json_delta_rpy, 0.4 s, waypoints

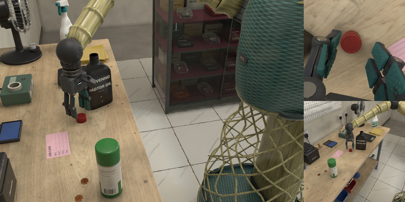R 846 -7 59, 1 1 -100, 76 65 1, 52. Camera 808 961 716, -20 -81 -56, -97 24 1

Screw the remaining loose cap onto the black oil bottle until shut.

{"arm": {"position": {"x": -4.6, "y": -4.6, "z": -41.4}, "rotation": {"roll": -0.1, "pitch": 0.0, "yaw": 0.0}}}
